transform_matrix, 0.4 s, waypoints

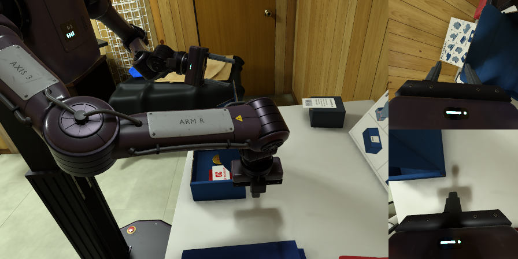R 538 -173 884, 0 26 -97, 100 0 0, 0. L 497 68 1119, 94 -27 -23, -29 -21 -93, 58. Base. Camera 486 -655 1405, -13 83 -54, 99 6 -15
right matrix: -0.003 1.000 -0.001 0.538 0.966 0.004 0.259 -0.173 0.259 -0.001 -0.966 0.884; gripper: 0.000
left matrix: -0.201 -0.292 0.935 0.497 -0.940 -0.211 -0.268 0.068 0.276 -0.933 -0.232 1.119; gripper: 0.058
base: 0.000 0.000 0.000

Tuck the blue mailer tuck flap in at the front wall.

right matrix: -0.003 1.000 -0.004 0.539 0.966 0.004 0.260 -0.174 0.260 -0.003 -0.966 0.883
left matrix: -0.004 -0.140 0.990 0.516 -1.000 -0.012 -0.006 0.016 0.013 -0.990 -0.140 1.148
